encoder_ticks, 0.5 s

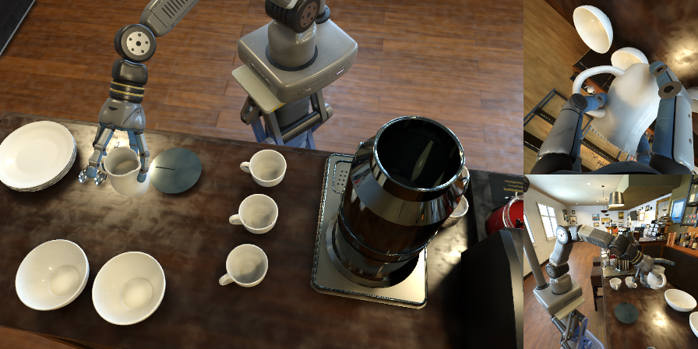R joints 78 29 76 38 33 -141, 217 -567 249, 47 -63 -62, 79 61 -1, 55, tips 0 -14 124, 69 0 123, 0 55 127, -72 0 123. Torso joints 383. Camera 729 -554 938, -42 25 -87, 57 82 -4
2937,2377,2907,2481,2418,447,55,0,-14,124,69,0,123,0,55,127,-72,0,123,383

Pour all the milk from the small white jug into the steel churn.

2933,2369,2915,2478,2417,454,41,0,3,114,69,0,123,0,32,127,-72,0,123,382
